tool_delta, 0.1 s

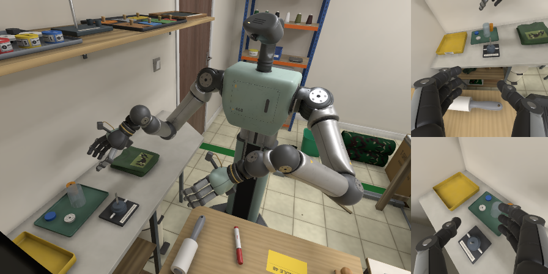R -375 560 675, -65 65 -38, -50 0 86, 70, tips 0 -44 145, 23 43 147, 0 43 147, -23 43 147. L -10 552 529, -78 61 10, 31 25 92, 66, tips 0 42 145, 23 -41 146, 0 -41 146, -23 -41 146. Base. Camera 827, 3 54 84, 100 -6 0

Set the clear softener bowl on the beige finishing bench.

R500500498500500500501t500500500i500500500m500500500r500500500 L500501498500500500501t500500500i500500500m500500500r500500500 B532482461
